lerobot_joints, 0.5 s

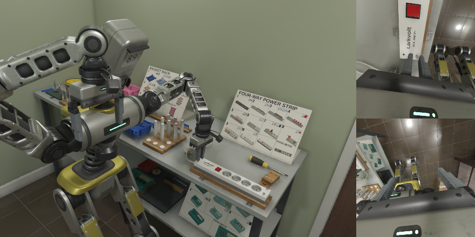R joints 164 40 -115 97 -33 111 -125, 282 -192 471, 0 0 -100, 0 -100 0, 110. L joints 44 99 -56 137 85 -78 33, 261 352 86, -1 1 -100, -14 -99 -1, 16. Torso joints 378. Base. Camera 774 -538 793, -53 72 -45, 79 61 5
{"right_j1.pos": 164.3, "right_j2.pos": 40.2, "right_j3.pos": -114.8, "right_j4.pos": 96.6, "right_j5.pos": -33.0, "right_j6.pos": 111.3, "right_j7.pos": -125.1, "right_grip.pos": 100, "left_j1.pos": 43.6, "left_j2.pos": 98.7, "left_j3.pos": -56.1, "left_j4.pos": 137.2, "left_j5.pos": 85.2, "left_j6.pos": -77.8, "left_j7.pos": 33.1, "left_grip.pos": 15, "t1.pos": 378.2, "forward.pos": 0.0, "left.pos": 0.0, "turn_left.pos": 0.0}

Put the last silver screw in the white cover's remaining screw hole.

{"right_j1.pos": 164.3, "right_j2.pos": 40.2, "right_j3.pos": -114.8, "right_j4.pos": 96.6, "right_j5.pos": -33.0, "right_j6.pos": 111.3, "right_j7.pos": -125.1, "right_grip.pos": 100, "left_j1.pos": 47.8, "left_j2.pos": 84.7, "left_j3.pos": -48.3, "left_j4.pos": 113.3, "left_j5.pos": 86.2, "left_j6.pos": -91.2, "left_j7.pos": 19.2, "left_grip.pos": 17, "t1.pos": 378.2, "forward.pos": 0.1, "left.pos": 0.0, "turn_left.pos": 0.0}
